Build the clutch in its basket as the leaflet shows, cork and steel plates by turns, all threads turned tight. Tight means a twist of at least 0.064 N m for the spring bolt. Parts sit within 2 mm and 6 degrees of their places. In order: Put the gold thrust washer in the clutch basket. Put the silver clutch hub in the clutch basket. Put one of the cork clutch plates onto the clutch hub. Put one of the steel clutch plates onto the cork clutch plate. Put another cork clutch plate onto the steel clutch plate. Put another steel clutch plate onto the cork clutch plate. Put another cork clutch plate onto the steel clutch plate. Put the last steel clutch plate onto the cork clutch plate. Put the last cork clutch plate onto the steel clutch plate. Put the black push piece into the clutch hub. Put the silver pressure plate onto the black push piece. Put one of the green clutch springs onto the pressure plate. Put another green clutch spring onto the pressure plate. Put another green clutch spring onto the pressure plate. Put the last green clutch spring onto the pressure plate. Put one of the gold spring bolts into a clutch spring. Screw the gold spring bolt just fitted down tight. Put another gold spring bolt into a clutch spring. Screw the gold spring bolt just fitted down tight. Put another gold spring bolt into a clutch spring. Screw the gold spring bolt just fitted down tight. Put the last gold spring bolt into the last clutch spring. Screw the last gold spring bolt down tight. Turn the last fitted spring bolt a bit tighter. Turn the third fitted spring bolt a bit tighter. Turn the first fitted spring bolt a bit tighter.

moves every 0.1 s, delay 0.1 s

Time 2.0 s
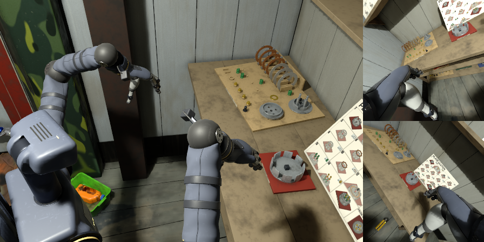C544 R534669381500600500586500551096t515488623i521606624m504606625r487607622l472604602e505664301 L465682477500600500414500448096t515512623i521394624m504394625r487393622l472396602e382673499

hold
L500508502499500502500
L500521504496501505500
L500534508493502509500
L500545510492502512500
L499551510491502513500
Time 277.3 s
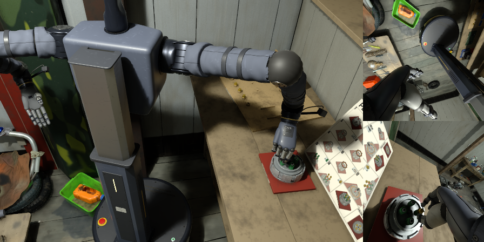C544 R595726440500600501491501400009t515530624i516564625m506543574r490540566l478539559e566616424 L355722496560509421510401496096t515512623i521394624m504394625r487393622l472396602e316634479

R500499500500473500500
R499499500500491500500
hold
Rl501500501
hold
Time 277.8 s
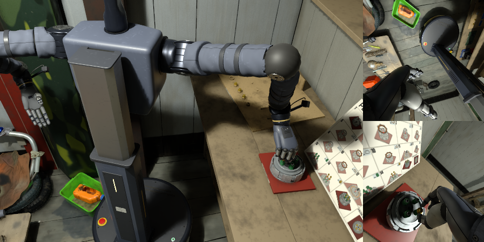C544 R595726441500600501525501403009t515530624i516564625m506543574r490540566l478539559e565613425 L355722496560509421510401496096t515512623i521394624m504394625r487393622l472396602e316634479

hold
R500500500500501500500t501504500i500497500
R501501500500502500500
R501501500500503500500t500504500i500497500
R500500500500503500500t500499500i500497500
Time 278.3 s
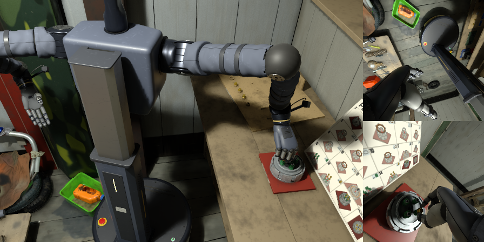C544 R595726440500600501523501403005t515533624i516562625m506543574r490540566l479539560e565614425 L355722496560509421510401496096t515512623i521394624m504394625r487393622l472396602e316634479

R500500500500503500500i500497500
R500500499500506500500i500497500e500505498
R500500500500524500500i500496500
R500500500500544500500
R501501501500552500500i500496500e508517502
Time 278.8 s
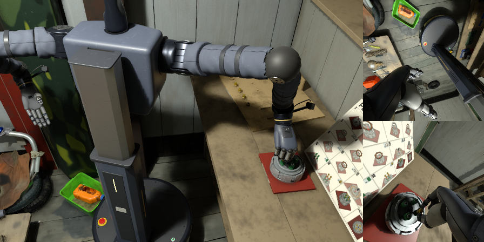C544 R595726440500600501504501400004t515531624i516558625m506543574r490540566l479539560e566616425 L355722496560509421510401496096t515512623i521394624m504394625r487393622l472396602e316634479

R500501501500553500500t501504499i501498499l500500499
R499500500500553501500t501508498i501494497m500500497r500500498l500500498
R499500501501553501500r500500497l500500497e502513497
R500500502501553500500t501508498i501493498m500500497r500500497
R500500501500553500500t501508498i501491497m500500497r500500497l501500497e495508491
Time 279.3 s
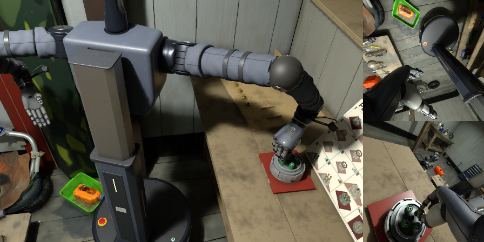C544 R594726440500600500411500453002t515533624i516556625m506544572r490540564l479539557e568624424 L355722496560509421510401496096t515512623i521394624m504394625r487393622l472396602e316634479

R500500501500553500500t501509498i501490497m500500497r500500497
R501500501501553500500i502489496m500500497r500500497l501501498e486504483
R501500501501552500500i502490497m500500497r500500497l500501498
R501501500501552499500m500500497l500500498
R501501500500553499500m500500497r500501498l500500498e473498475
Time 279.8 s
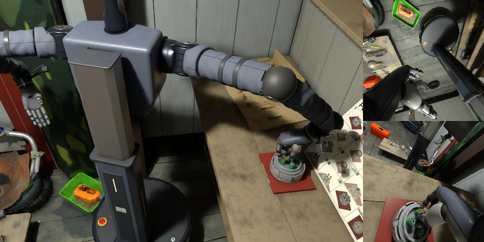C544 R594726441500600499414500551001t514535624i517557625m506544567r490540559l479540554e561626415 L355722496560509421510401496096t515512623i521394624m504394625r487393622l472396602e316634479

R502500500500553500500
R502501500501553499500t502508498i501489496m500500497r500501498l500501499
R502501499500549499500
R502501499500530499500
R501501499500510499500m500501499r499501499l500501499
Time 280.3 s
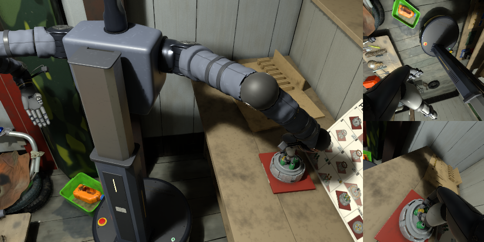C544 R594726441499600500493500600001t515535624i517557625m506544563r490541557l478541552e547622405 L355722496560509421510401496096t515512623i521394624m504394625r487393622l472396602e316634479

hold
hold
Rt501506498i501492497r500501500e498503498
R501501499499494499500t500502499i500497499
R501501499499477499500t500499500i500501500r500499500
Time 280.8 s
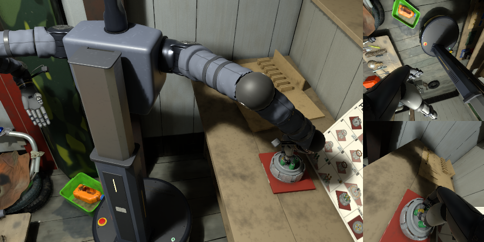C544 R594726441499600500497500600001t515534624i516556625m506545562r490542556l478542551e546622404 L355722496560509421510401496096t515512623i521394624m504394625r487393622l472396602e316634479

R501501499500460499500t500498500i500502500r500499500
R501501499500452500500t500496500i500503500
R501501500499450500500t500496500i500502499e529508521
R500500500499450500500t500498500
R499500499499450500500i500501500
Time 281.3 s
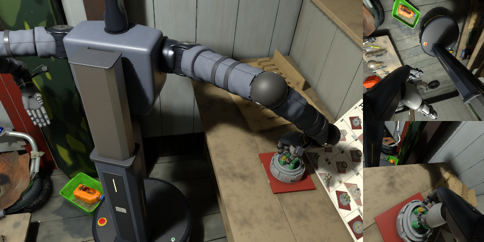C544 R595726441501600500428500569008t516530624i516561625m506545562r490541556l478542551e560626414 L355722496560509421510401496096t515512623i521394624m504394625r487393622l472396602e316634479

R499500499499450500500e520500520
R499500500499451500500
R499500500500451500500i499501500m500500503r500500503l500500502
R500500500500451501500m500499506r500499503l500499503e509495513
R500500500499452500500i499501500m500499504r500499507l501498506
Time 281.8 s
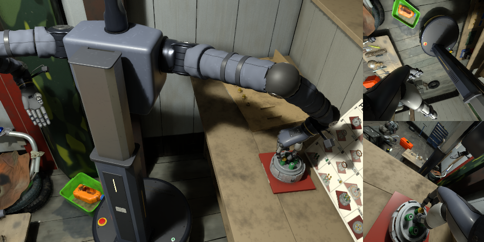C544 R595726440501600501402501482009t516530624i516563625m506545564r490541558l478542552e568625423 L355722496560509421510401496096t515512623i521394624m504394625r487393622l472396602e316634479

R500500500499452500500m500499506l500499504e503494506
R500500500499452500500m500500505r500500504l500500503
R500500500500453500500m500500505r500500502l500500502
R500500500500453500500r500500502e495489498
R500500500500452499500m500500502
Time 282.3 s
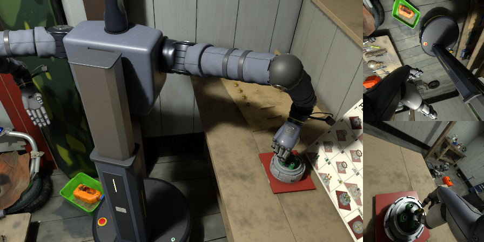C544 R595726440500600501448501415009t516530624i515564626m506543572r490540564l478540558e569621425 L355722496560509421510401496096t515512623i521394624m504394625r487393622l472396602e316634479

R500500500500452499500r500500501l501500501
R500499500499456500500e492485497
R500499500500474500500l500499501
R500500500500492499500l500499501
hold
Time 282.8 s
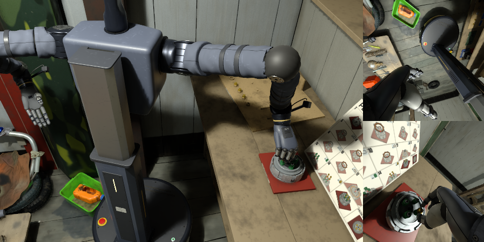C544 R594726440499600501524501403009t516530624i515564626m507543574r490540566l479540559e565614424 L355722496560509421510401496096t515512623i521394624m504394625r487393622l472396602e316634479

R501500500500500500500
hold
hold
R499500500500507500500t499503500i500495500
R500500500500515500500t500504500
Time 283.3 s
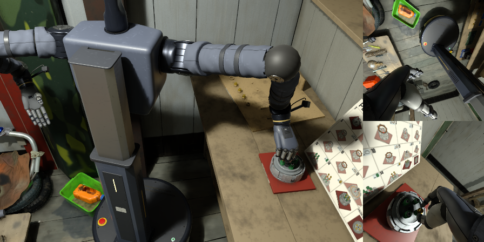C544 R595726440500600501525501403009t516530624i515564626m507543574r490540566l479539560e565614424 L355722496560509421510401496096t515512623i521394624m504394625r487393622l472396602e316634479

R501501500500523500500t500504500i501494500
R500501500500527500500t500501500i501494500
R500500500500518500500t500498500
R500500500500507500500t501506498i501493497r500500499l500500499
Rt501508498m500500498r500500498l500500498
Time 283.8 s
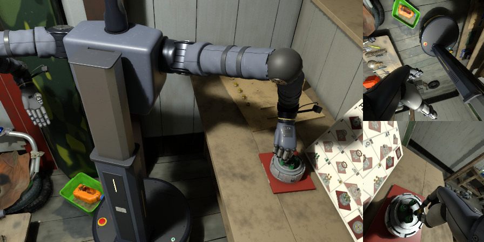C544 R595726440500600500487501401004t515531624i516557626m507543574r490540566l479539560e567617425 L355722496560509421510401496096t515512623i521394624m504394625r487393622l472396602e316634479

R500500501500502500500t501509498i501493497m500500497r500500497l501500497
R500500501500509500500t500509498i501492497m500500497r500500497e501505499
R500500500500517500500t501509498i502490497m500500497l501501498
R500500500500521501500t501510497i502489496m500500497r500501498l500501498
R500500500500522500500t502511497i502488496m500500497r500501498
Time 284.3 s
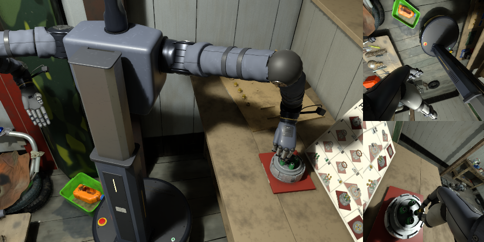C544 R595726440501600500473500404001t514534624i516556625m507544570r490540562l479539556e568619425 L355722496560509421510401496096t515512623i521394624m504394625r487393622l472396602e316634479

R500500500500521500500t503513496i502487495m500500497r500501498l500501498e501507498
R500500501500521500500
R500500501500522500500t503515495i502485494m500501498r500501498l500501498
R500500500501522500500
R500500500501522500500t504517494i503483493m500501498r500501498l500500498
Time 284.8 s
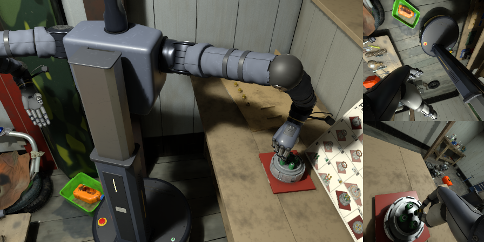C544 R595726440501600500433500426001t514534624i516556625m507544566r490542559l479541553e569622425 L355722496560509421510401496096t515512623i521394624m504394625r487393622l472396602e316634479

R500500500500520500500
R500500500500512500500t503518494i503482493m500500498r499501498l500501499
hold
hold
hold
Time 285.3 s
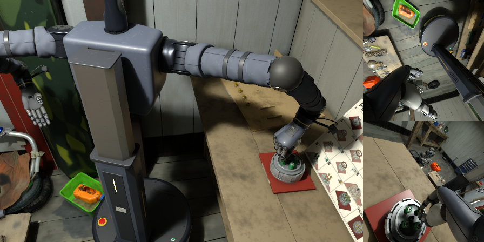C544 R594726440501600500417501444001t514534624i516555625m507545563r490543557l478542552e569623425 L355722496560509421510401496096t515512623i521394624m504394625r487393622l472396602e316634479

hold
hold
R501501501
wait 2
R501501501500499500500t502509497i501491497
R501501501500495500500t500499500i500499500e499502498
R501501500500477500500t500498500i500501500e499499499
R501501500500458500500t500497500i500502500
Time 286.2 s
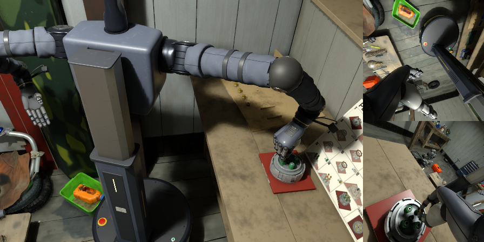C544 R595726440500600500427500432003t514533624i516557626m507545563r490543557l478542552e569623425 L355722496560509421510401496096t515512623i521394624m504394625r487393622l472396602e316634479

R501501500500449500500t500497500i500503499
R501500500500447500500t500496500i499506499m500500502r500500502l500499501e493486497
R500500500500448499500i499506499m500501504r500498503l501497503
R500500500500452499500t501500500i499504500m500499506r500499503l500499503
R499499500500470500500m500499503r501498504l501498503
